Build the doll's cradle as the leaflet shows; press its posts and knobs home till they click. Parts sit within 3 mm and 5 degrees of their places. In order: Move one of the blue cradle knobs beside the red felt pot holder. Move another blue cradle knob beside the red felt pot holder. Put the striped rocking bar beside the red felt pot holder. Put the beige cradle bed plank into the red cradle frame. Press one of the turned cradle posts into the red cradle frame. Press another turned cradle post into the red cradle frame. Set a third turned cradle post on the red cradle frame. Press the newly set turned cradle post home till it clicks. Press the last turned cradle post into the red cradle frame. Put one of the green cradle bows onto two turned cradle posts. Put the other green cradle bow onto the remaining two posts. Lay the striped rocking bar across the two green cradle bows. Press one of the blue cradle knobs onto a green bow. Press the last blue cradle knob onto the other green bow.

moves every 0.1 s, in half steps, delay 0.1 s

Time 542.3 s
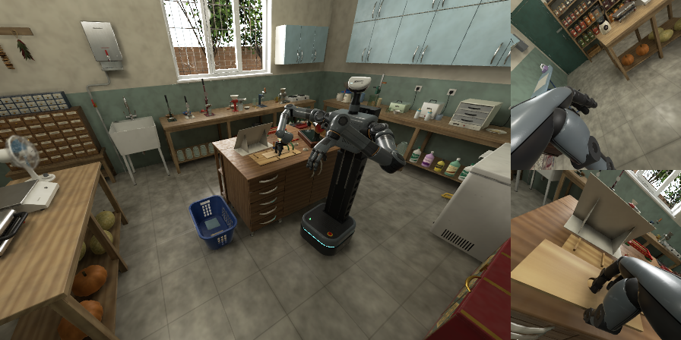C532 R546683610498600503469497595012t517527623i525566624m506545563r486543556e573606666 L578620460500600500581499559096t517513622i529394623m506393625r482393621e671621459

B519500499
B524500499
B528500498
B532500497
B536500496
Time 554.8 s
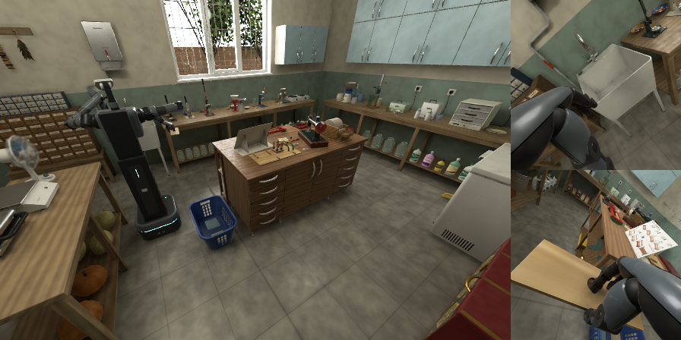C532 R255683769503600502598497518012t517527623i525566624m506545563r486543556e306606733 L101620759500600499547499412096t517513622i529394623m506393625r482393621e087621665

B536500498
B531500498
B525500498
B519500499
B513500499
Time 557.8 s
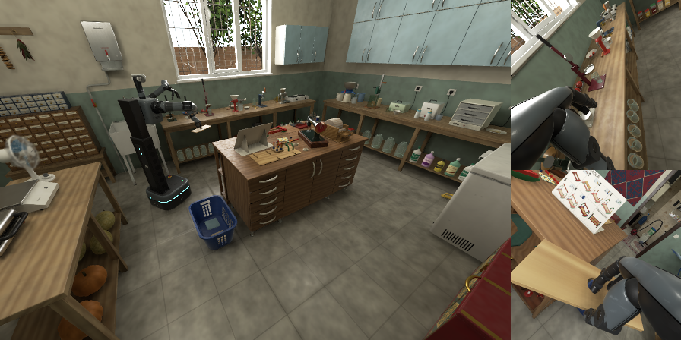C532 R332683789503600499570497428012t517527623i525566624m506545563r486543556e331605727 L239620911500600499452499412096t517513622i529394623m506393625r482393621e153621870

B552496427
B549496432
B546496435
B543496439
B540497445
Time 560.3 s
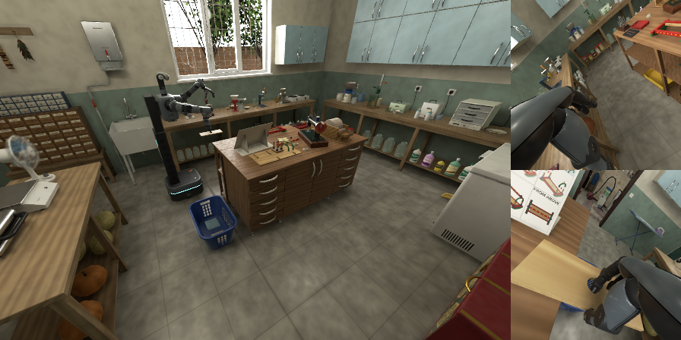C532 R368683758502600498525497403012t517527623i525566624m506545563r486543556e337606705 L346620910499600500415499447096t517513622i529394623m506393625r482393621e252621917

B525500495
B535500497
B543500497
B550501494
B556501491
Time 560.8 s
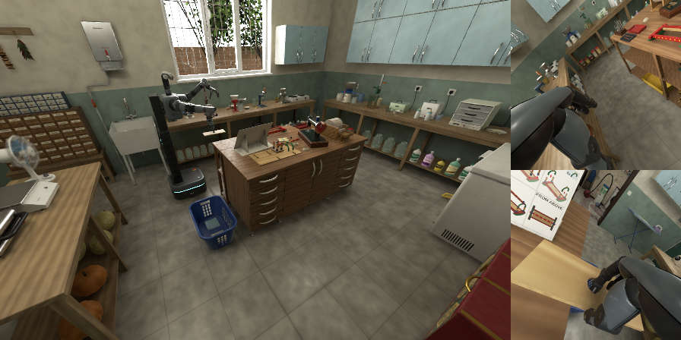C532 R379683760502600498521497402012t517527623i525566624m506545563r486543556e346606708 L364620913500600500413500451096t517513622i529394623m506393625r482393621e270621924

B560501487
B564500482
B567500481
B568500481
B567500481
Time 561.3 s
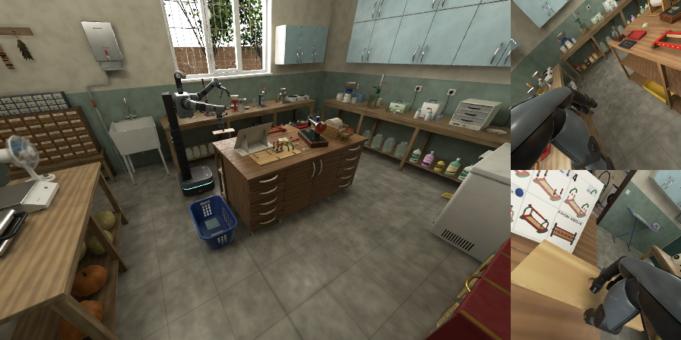C532 R406683768502600497515497401012t517527623i525566624m506545563r486543556e369606718 L399620922499600500410499456096t517513622i529394623m506393625r482393621e306621938

L500500500 B564500480
B562500481
L496498499 B556500482
B549500483
B543500485
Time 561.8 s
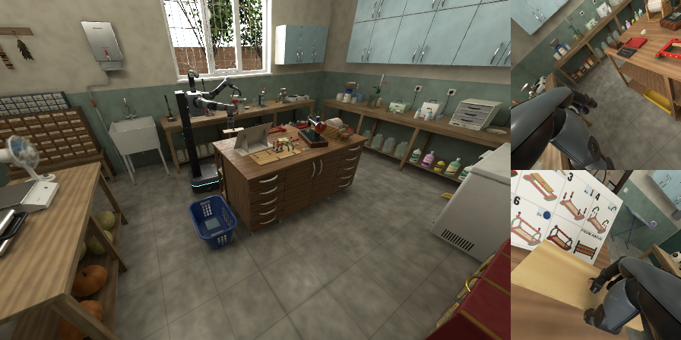C532 R434683774501600497509497400012t517527623i525566624m506545563r486543556e394606727 L437621928499600500408499462096t517513622i529394623m506393625r482393621e345621950

B535500488
B526500491
B516501495
hold
hold
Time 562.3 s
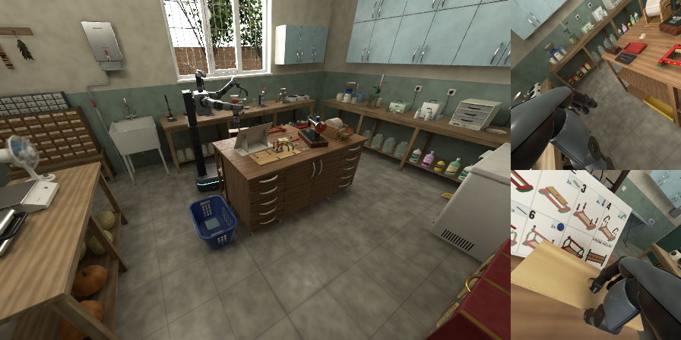C532 R448683776501600497505497400012t517527623i525566624m506545563r486543556e406606730 L457621929499600500406499465096t517513622i529394623m506393625r482393621e365621955

hold
hold
hold
hold
hold
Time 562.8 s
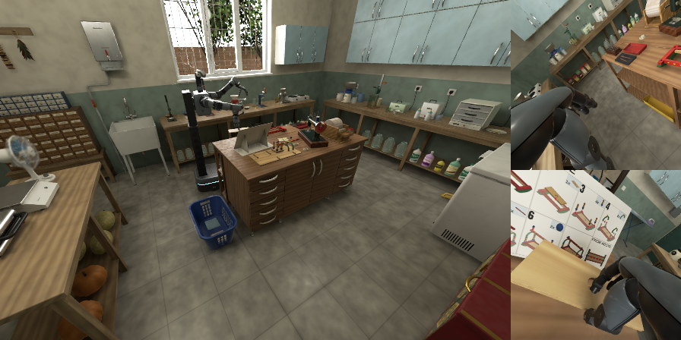C532 R447683775501600497505497400012t517527623i525566624m506545563r486543556e406606730 L456620929499600500406499465096t517513622i529394623m506393625r482393621e366621955

hold
hold
hold
B501500500
B505500501
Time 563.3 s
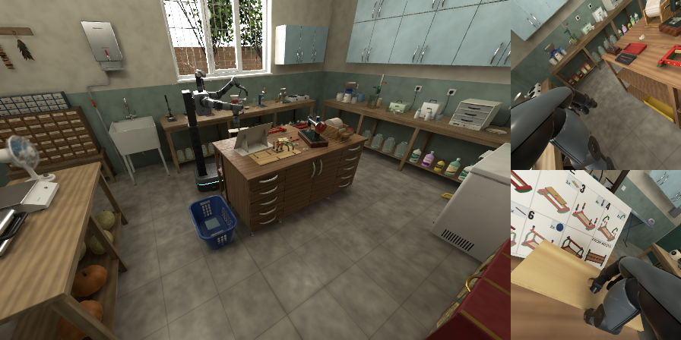C532 R447683775501600497505497400012t517527623i525566624m506545563r486543556e406606730 L456620929499600500406499465096t517513622i529394623m506393625r482393621e366621955

B512500503
B521500504
B530500505
B538500505
B546500507
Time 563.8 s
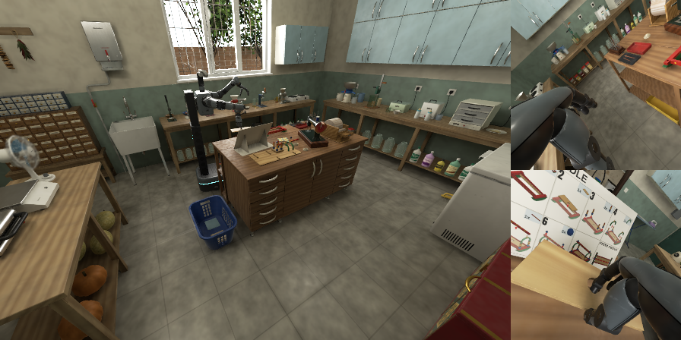C532 R455683781502600497507497400012t517527623i525566624m506545563r486543556e415606734 L462620934500600500407500463096t517513622i529394623m506393625r482393621e371621958

B553500509
B558500512
B563500514
B566501516
B568501517
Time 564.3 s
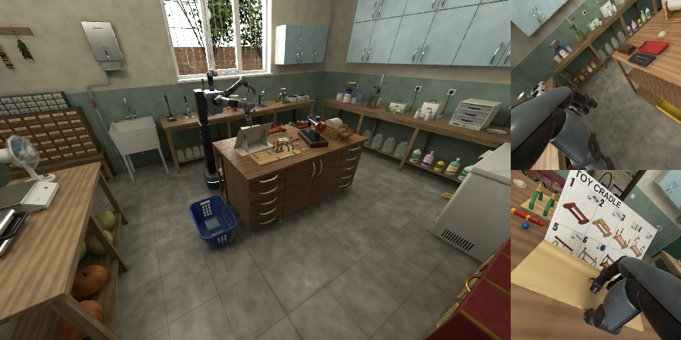C532 R484683796502600497511497401012t517527623i525566624m506545563r486543556e446606748 L485620950499600500408499460096t517513622i529394623m506393625r482393621e393621971

B568501516
B568501514
B566501515
B564501514
B560501513
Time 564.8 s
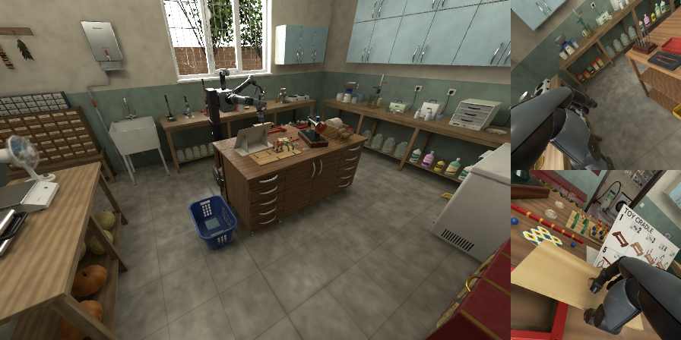C532 R521683819502600497517497401012t517527623i525566624m506545563r486543556e485606769 L512620973499600500411499454096t517513622i529394623m506393625r482393621e419621988

B555500512
B548500510
B542500509
B534500509
B525500507
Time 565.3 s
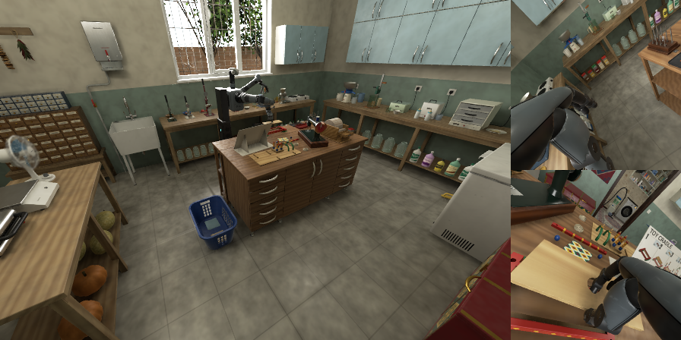C532 R548683838501600497521497402012t517527623i525566624m506545563r486543556e514606786 L533621991499600500413499451096t517513622i529394623m506393625r482393621e439621999

B517500504
B508500502
hold
hold
hold
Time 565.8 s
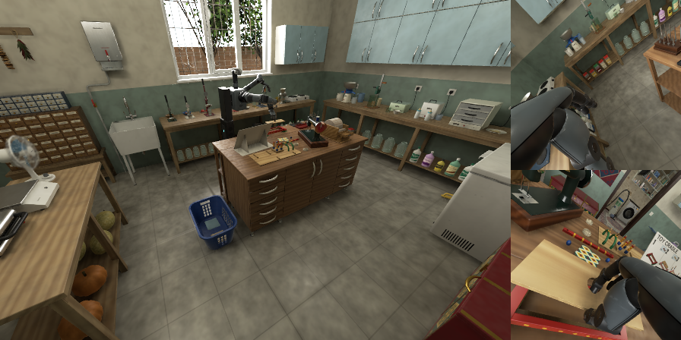C532 R555683843501600497522497402012t517527623i525566624m506545563r486543556e522606791 L539621996499600500413499450096t517513622i529394623m506393625r482393621e444621999

hold
hold
hold
hold
hold
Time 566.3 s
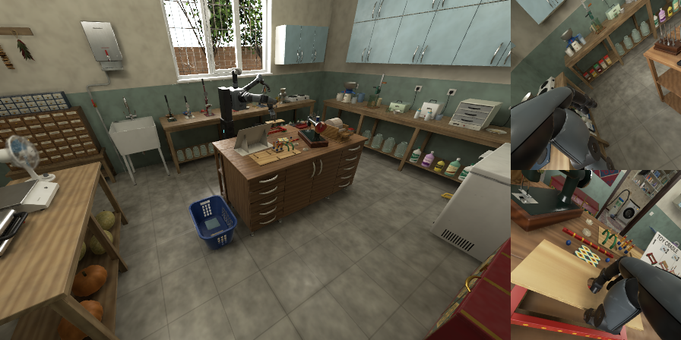C532 R555683843502600497522497402012t517527623i525566624m506545563r486543556e522606791 L538621996499600500414499450096t517513622i529394623m506393625r482393621e444621999

hold
R496510497504498501500
R491524491509496505500
R486538484515494508500
R481546480517492510500
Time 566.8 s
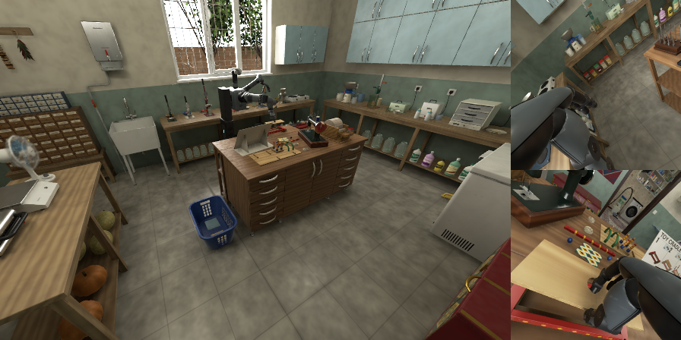C532 R554686843500600501523500403012t517527623i525566624m506545563r486543556e521605790 L538620996499600500414499450096t517513622i529394623m506393625r482393621e444621999

R481546480517492508500
R486544486515494506500
R493536493509498505500
R497528496
hold
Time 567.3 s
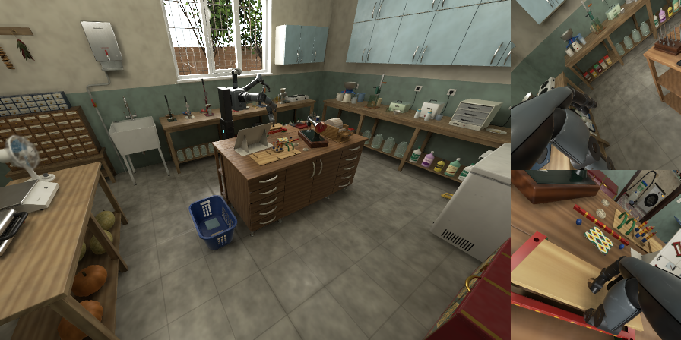C532 R550698839492599514528515405012t517527623i525566624m506545563r486543556e516602787 L538620996499600500414499450096t517513622i529394623m506393625r482393621e444621999

R500504500
hold
hold
hold
R498502502502498500500
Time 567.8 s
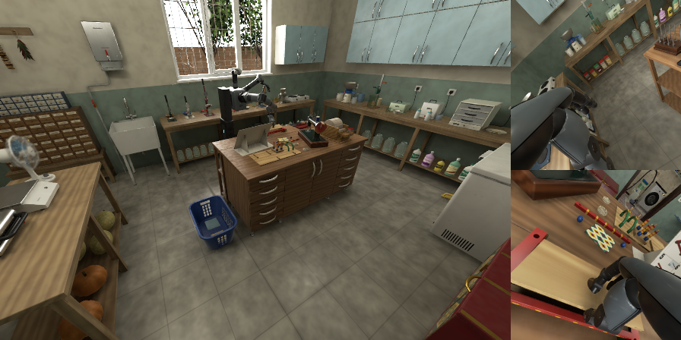C532 R550700839492599514528515405012t517527623i525566624m506545563r486543556e516603787 L538620996499600500414499450096t517513622i529394623m506393625r482393621e444621999

R496504503
R498506502
R500506502
R500506500
R500508500
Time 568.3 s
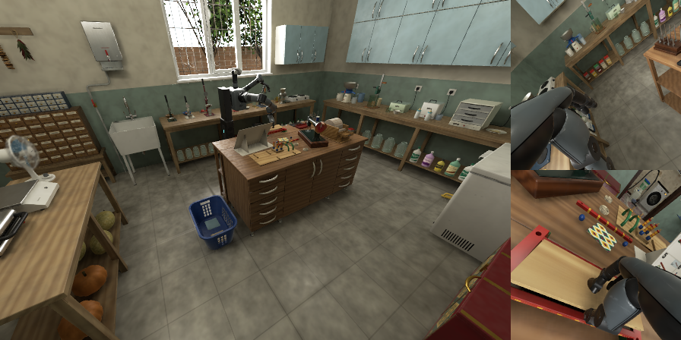C532 R549701839492599515529516406012t517527623i525566624m506545563r486543556e517604787 L538620996499600500414499450096t517513622i529394623m506393625r482393621e444621999

R500508498
R500508498
R500508498
R500508498
R502508498
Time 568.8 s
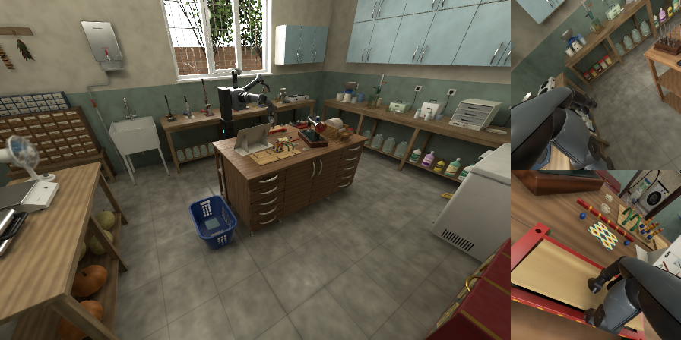C532 R549703839492599515529516406012t517527623i525566624m506545563r486543556e517605787 L538620996499600500414499450096t517513622i529394623m506393625r482393621e444621999

R502508498
R500504500
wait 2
R500500500t503515497i499486496
Rt501500500i500499500
Rt500499500i500501500
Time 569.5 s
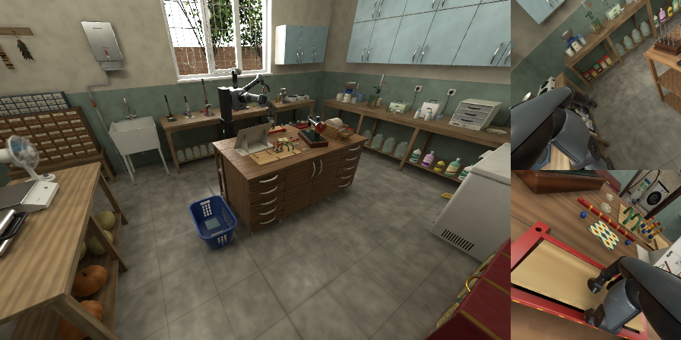C532 R550705839492599515529516406013t517526624i525566625m506545563r486543556e517606787 L538620996499600500414499450096t517513622i529394623m506393625r482393621e444621999

Rt500499500i500501500
Rt500499500i500501500
Rt500498500i500502500
Rt501492500i501507500m500499504r500499504
Rt500493500i500506500m500500506r500497506
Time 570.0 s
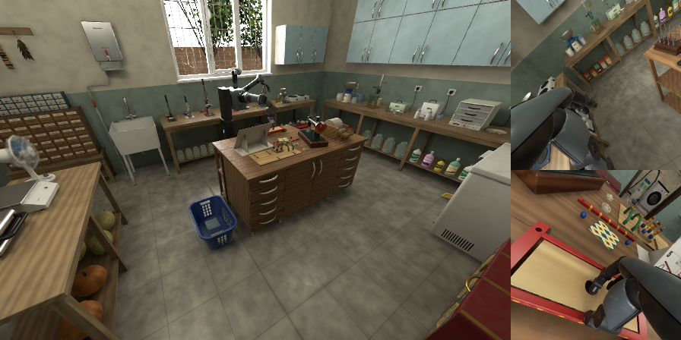C532 R550705839492599514529516406017t516524624i526569625m506545563r486543556e517606787 L538620996499600500414499450096t517513622i529394623m506393625r482393621e444621999

Rm500500506r500498507
Rm500500506r500499506
Rm500500505r500500504
Rm500500504r500500503
Rm500500503
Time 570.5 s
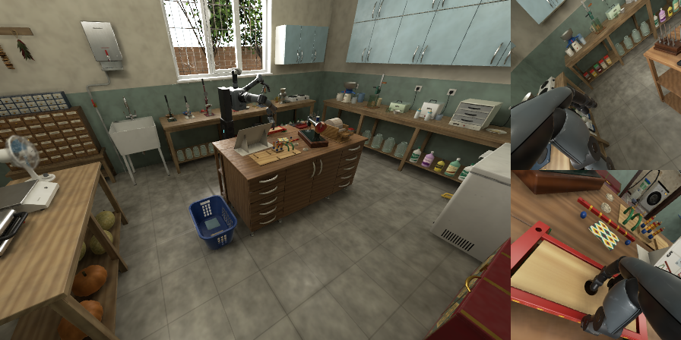C532 R550705839492599514529516406026t517517624i526575625m506544572r487540565e517606787 L538620996499600500414499450096t517513622i529394623m506393625r482393621e444621999

hold
hold
hold
R498492500
R500478500
R500466498
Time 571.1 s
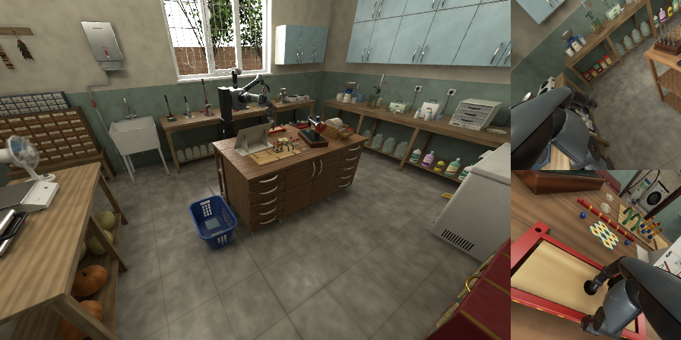C532 R550704839492599514529516406026t517517624i526575625m506544575r487540567e517606787 L538620996499600500414499450096t517513622i529394623m506393625r482393621e444621999

R500460498
R500460500
R500468500
R502478498
hold
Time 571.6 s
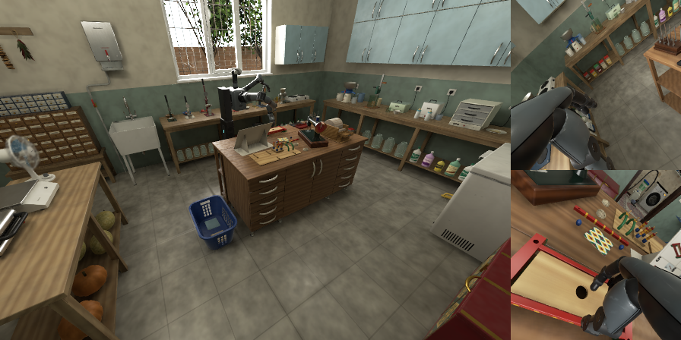C532 R550695838492599515529516406026t516517624i526575625m506544575r487540567e515599786 L538620996499600500414499450096t517513622i529394623m506393625r482393621e444621999

hold
hold
Ri500502501m500500501
Rt500493501i501509502m500501512
Rt500483501i502516501m500515534
Rt500475499i502524498m500538545
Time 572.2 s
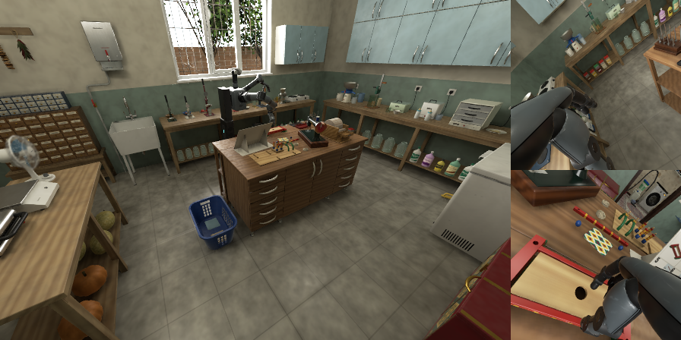C532 R550694838492599515529516406033t516513624i527581627m506544583r487540567e514598786 L538620996499600500414499450096t517513622i529394623m506393625r482393621e444621999

Rt501477497i502522496m500557534
Ri501514497m500542516
Rm500526501
Rm500512499
Rm500507499
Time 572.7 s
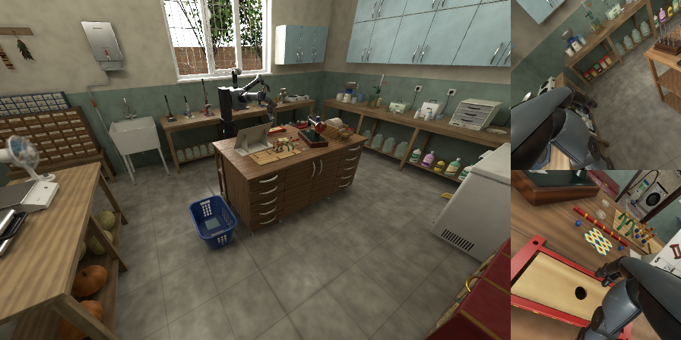C532 R550694838492599515529516406096t517487622i529607623m506602625r487540567e514598786 L538620996499600500414499450096t517513622i529394623m506393625r482393621e444621999

R501494494t500505502i499490502m500493500
R502484484500502500500t500511502i498484502m500488500
R505480463498508500500i499486501m500489500
R512486436498512500500t499511501i499490500m500489500
R515492413498514500500t499511500i499491500m500488500
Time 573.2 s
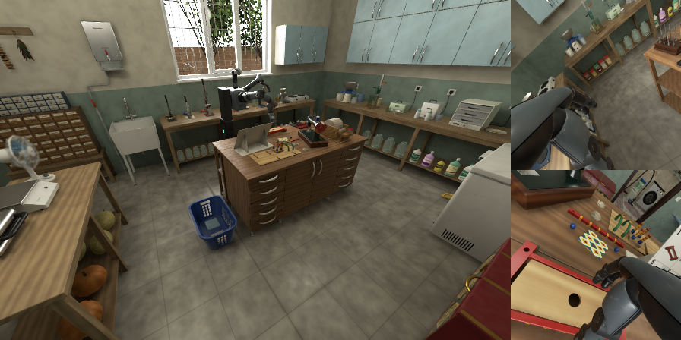C532 R551691832493599514525515404079t517497624i528591625m506594625r487540567e512593785 L538620996499600500414499450096t517513622i529394623m506393625r482393621e444621999

R517492403496516501500t500510500i499490500m500488500
R519492399496518501500t500509500i499490500m500488500
R519492397496518499500t500509500i499490500m500488500
R519492399496518499500t500509500i499489500m500488500
R519492397496518499500t500509500i499493500m500494500
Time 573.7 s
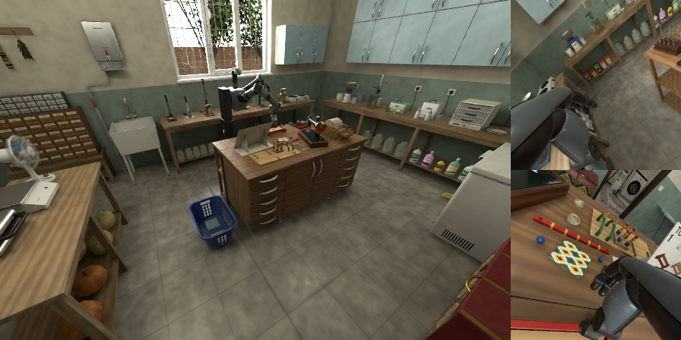C532 R556689806495599512510512401046t517512624i526575625m506575625r487540567e504579786 L538620996499600500414499450096t517513622i529394623m506393625r482393621e444621999

R521492396496518499500t500510500i500496500m500496500
R519492397496518501500t500502499i500497499m500497499
R519492397496518501500t501510498i499493498m500493498r500500498
R519492397496518499500t500503500i500500499m500499500r500499500
R519494397496518499500t500508499i500498500m500498500r500500499
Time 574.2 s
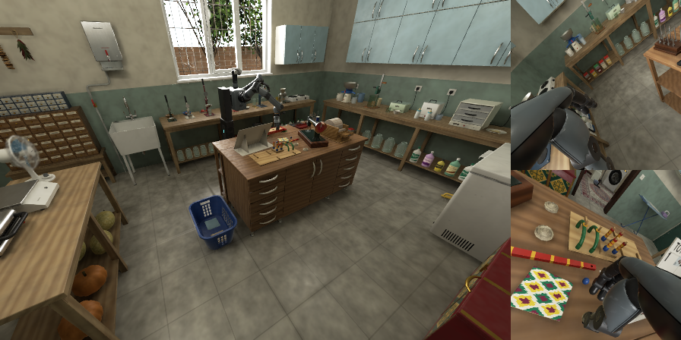C532 R562687778496599509493509401025t517524623i525566624m506566624r487540566e502576787 L538620996499600500414499450096t517513622i529394623m506393625r482393621e444621999

R519494397496516499500t499499501i500504501m500503501r500500501
R513492397496516499500
R504492397496518499500i500502500
R496492398494518499500t500499500
R487492399494518499500
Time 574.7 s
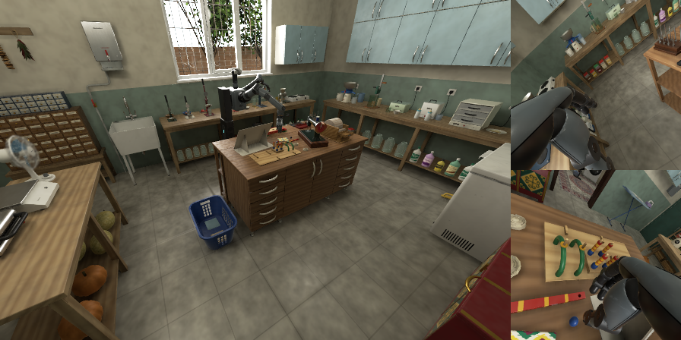C532 R565686750498600507476506403028t516525624i526569625m506568625r487540567e503580785 L538620996499600500414499450096t517513622i529394623m506393625r482393621e444621999

R474492398496518499500
R465492402496518499500
R457492405496516499500
R450492410496516499500
R448494412496516499500
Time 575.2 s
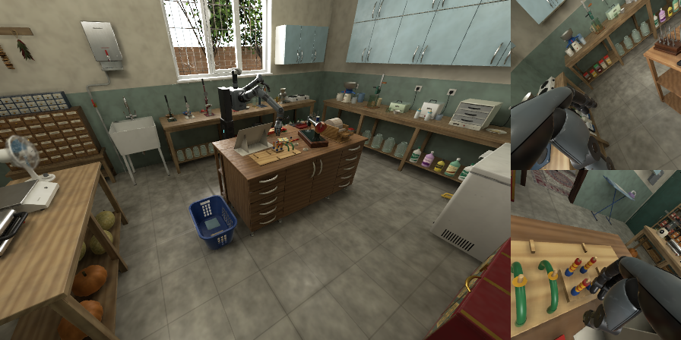C532 R557684723500600503461503408028t517524624i526569624m506569625r487540567e504584784 L538620996499600500414499450096t517513622i529394623m506393625r482393621e444621999

R446494416496516501500
R454500425496514501500
R464512440496510501500
R477524463498506500500
R488528483
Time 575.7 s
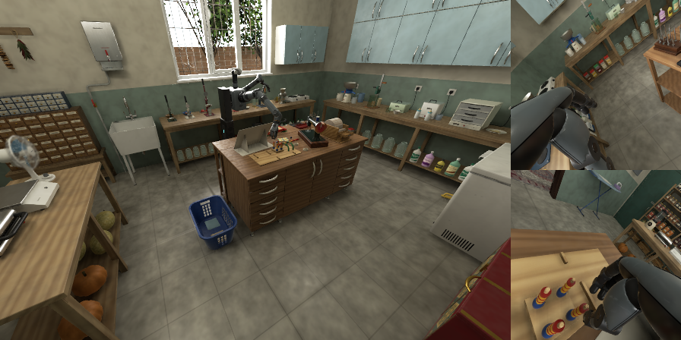C532 R545685704499600501450500413028t517524624i526569624m506569625r487540567e504590781 L538620996499600500414499450096t517513622i529394623m506393625r482393621e444621999

R496522497
R500510500
hold
hold
hold
R497510504t500502500m500499500
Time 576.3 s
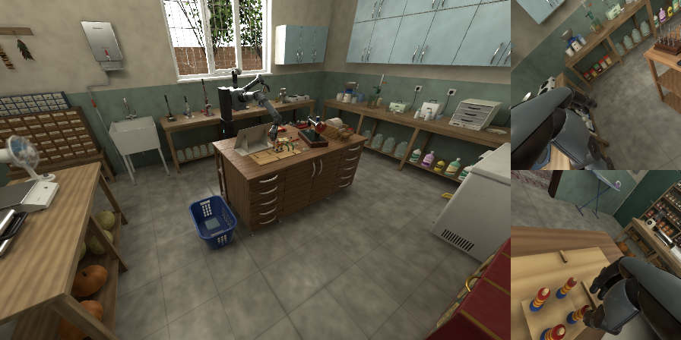C532 R545689703500600501450500414028t517524624i526569624m506569625r487540567e505594781 L538620996499600500414499450096t517513622i529394623m506393625r482393621e444621999

R495522509t501507499i500498500m500497499r500500499
R495530507t500502500i500499500m500498500r500500501
R498534502t500504499i500499500m500498500r500501500
R498536500t500498500i500499500m500500501r500500501
R500534500
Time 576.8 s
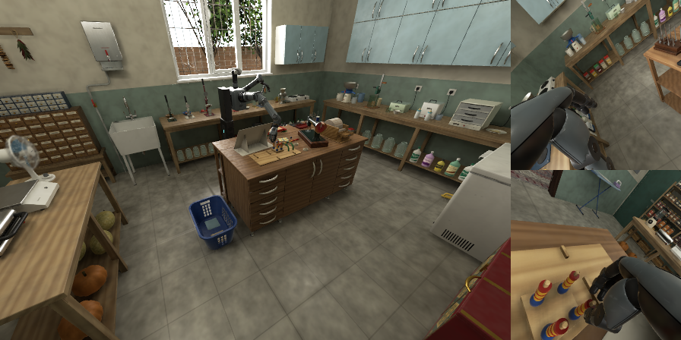C532 R544695704499600501450500414022t517528623i525568624m506566624r487540567e505597780 L538620996499600500414499450096t517513622i529394623m506393625r482393621e444621999

R500528500
R500522500
hold
R500504500
hold
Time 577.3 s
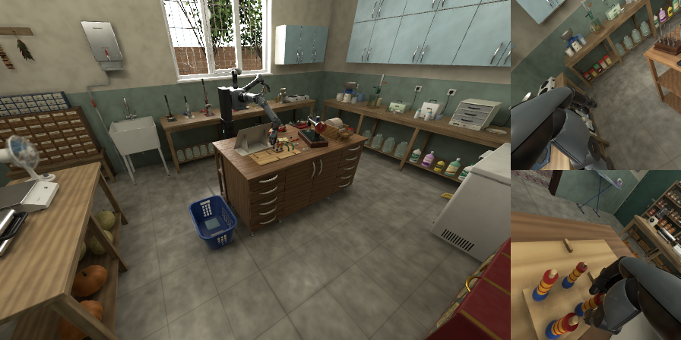C532 R544702704499600501450500414023t517527623i525567624m506567625r487540567e506602780 L538620996499600500414499450096t517513622i529394623m506393625r482393621e444621999

hold
Rt500502500i500498500m500496499
Rt500504500i500496500m500494499
hold
Rt500504500i500496500m500495500
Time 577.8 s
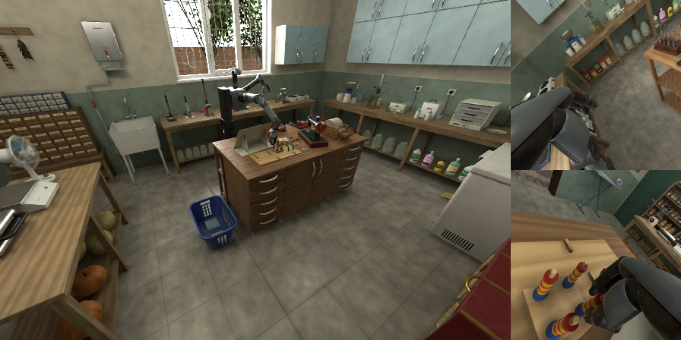C532 R544702704499600501450500414019t517528623i525565624m506563624r487540567e506603780 L538620996499600500414499450096t517513622i529394623m506393625r482393621e444621999

Rt500503500i500496500m500496500
Rt500503500i500496500m500496500
Rt500504500i500496500m500495500
Rt500499500m500498500
Rt501513496i500494498m500495497r500500498
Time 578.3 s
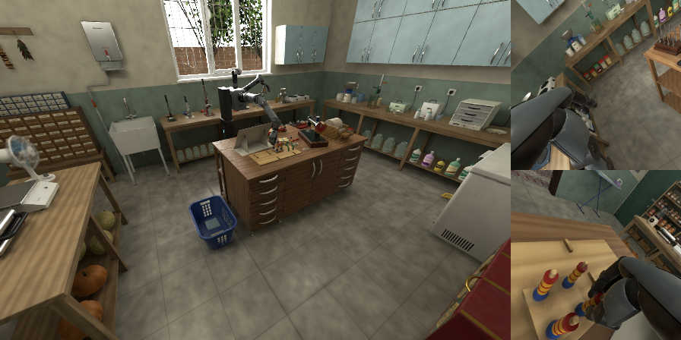C532 R544702704500600501450500414010t517532624i525559625m506557625r487540567e506602780 L538620996499600500414499450096t517513622i529394623m506393625r482393621e444621999

Rt503528488i499488494m500489493r500500497
Rt505538481i499483492m500484491r500500497
Rt505535482m500484491r500500497
Ri498481492m500483490r500500497
Rr500500497
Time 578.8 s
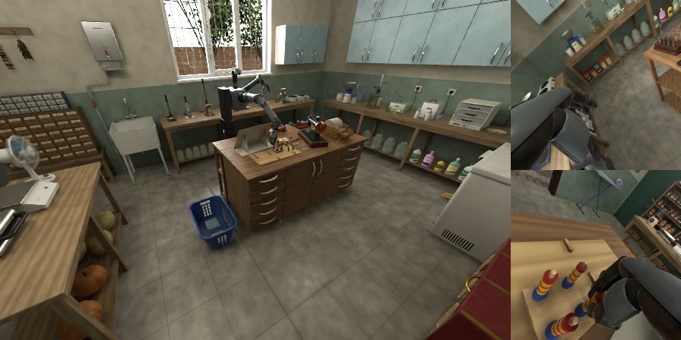C532 R544702704499600501450500414005t517536622i525559624m506556624r487540563e506603780 L538620996499600500414499450096t517513622i529394623m506393625r482393621e444621999

Rr500500497
hold
Rt504533483r500501497
R500498502
R502498502
Rr500501498
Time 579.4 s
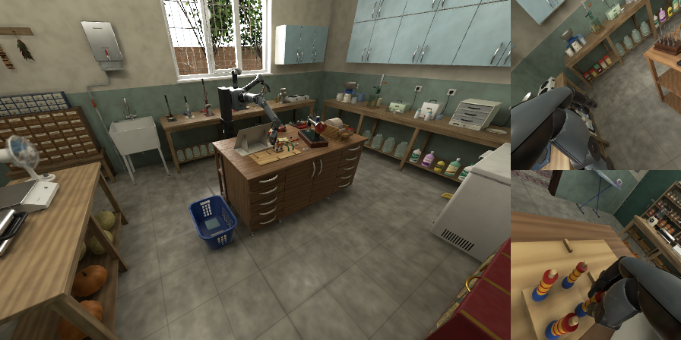C532 R544702704499600500450500414005t517536622i525559624m506556624r487541558e506602780 L538620996499600500414499450096t517513622i529394623m506393625r482393621e444621999

hold
hold
R500480502
R501458504
R505430509498498498500
